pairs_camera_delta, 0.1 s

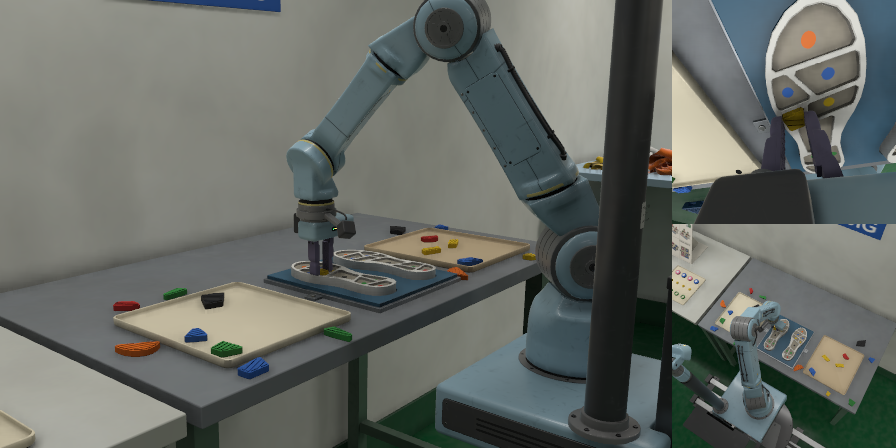R -34 77 1297, 1 98 21, 68 -15 71, 21. Base. Camera 382, 0 -98 -20

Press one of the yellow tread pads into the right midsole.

position x=-2 y=+0 z=-1 rotation rx=+0.0 ry=-0.2 rz=+0.0 grip=+15
